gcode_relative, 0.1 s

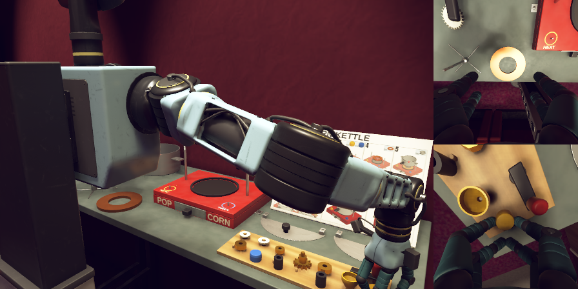R 267 -584 849, 1 0 -100, 86 -50 0, 24, tips 19 -21 130, 19 19 131, -19 7 127, -19 -7 127. L 323 278 1053, 0 0 -100, -1 -100 0, 85, tips 19 51 131, 19 -51 131, -19 -50 131, -19 50 131. Base. Camera -364 -626 1301, 79 56 -25, 57 -82 -1

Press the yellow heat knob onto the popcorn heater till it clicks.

T1 G91 G1 X0.0 Y0.0 Z9.0 A0.0 B0.0 C0.0 S9.1
T2 G91 G1 X0.0 Y0.0 Z0.0 A0.0 B0.0 C0.0 S85.0
